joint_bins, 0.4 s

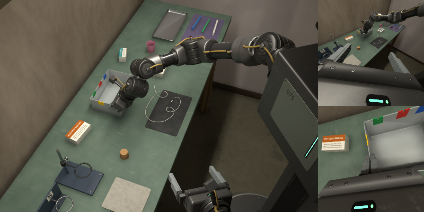R joints 32 51 -32 88 -54 -58 -66, 599 -525 67, 51 -35 -79, -56 -83 0, 2. L joints 58 38 -43 127 -55 5 -107, 444 29 359, 5 -94 -34, -99 0 -15, 110. Torso joints 828. Camera 649 418 1169, -18 -62 -77, -96 28 0

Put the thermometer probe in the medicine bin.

100 156 130 157 154 172 87 8 128 128 128 128 128 128 127 255 129
